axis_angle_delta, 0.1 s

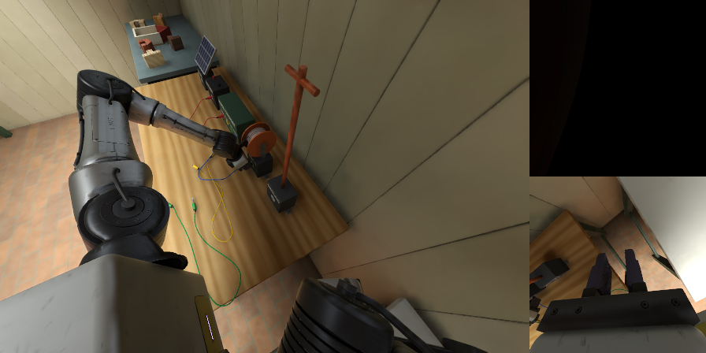R 296 -30 337, 43 -21 -88, -44 -90 0, 23. L 330 508 59, 39 1 -92, 1 -100 0, 13. Base. Head 63 57. Camera 192 62 680, 25 48 -84, 89 -45 0

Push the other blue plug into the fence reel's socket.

right position: 0.0 0.0 0.0
left position: 1.2 0.0 0.4; rotation: -0.15 -0.99 0.00 1.6; gripper: 0.0
base: 0.0 0.0 0.1
